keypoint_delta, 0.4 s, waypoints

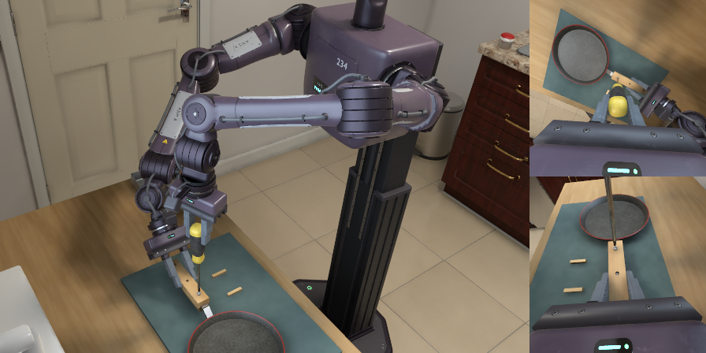R -117 987 903, 44 68 -59, -80 0 -60, 30. L -82 794 852, 0 100 0, -85 0 52, 29. Base. Camera 1042, 4 60 80, 100 -7 0

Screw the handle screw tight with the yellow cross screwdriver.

R500500500476500482524500518 L502500500522499467477500533 B500500500
